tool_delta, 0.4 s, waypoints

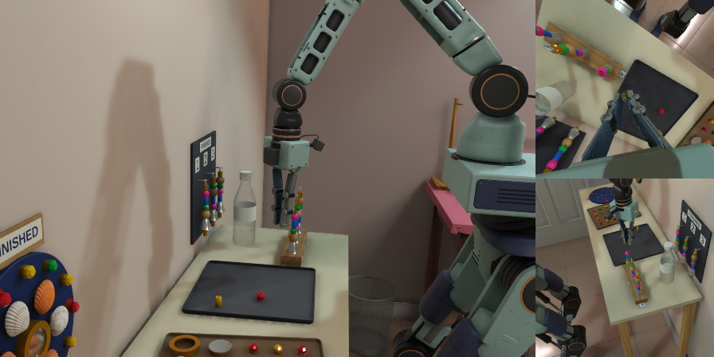R 46 366 1132, -1 100 0, 60 0 -80, 12. Base. Camera 499, 1 24 97, 100 -4 0

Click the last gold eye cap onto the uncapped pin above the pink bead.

R542480468499500466488 B500500500
